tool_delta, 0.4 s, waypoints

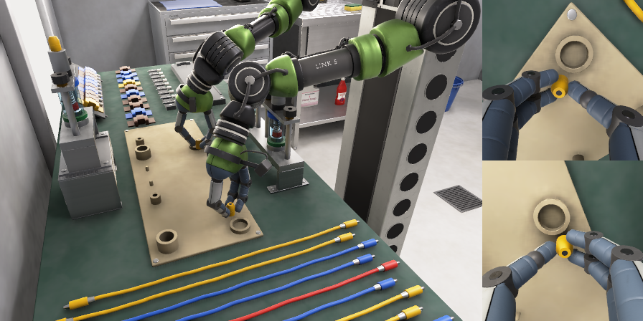R -118 445 810, 0 100 0, 100 0 1, 9, tips 0 -14 145, 12 12 147, -12 12 147. L -30 447 545, 0 100 1, -57 1 -82, 8, tips 0 13 145, 12 -13 147, -12 -12 147. Base. Camera 478, -1 53 85, 100 2 0

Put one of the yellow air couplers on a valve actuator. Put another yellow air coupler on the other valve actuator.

R511526406499500498491t500506498i500495498m500496498 L498463421500500509492t500494497i500505498m500505498 B500500500
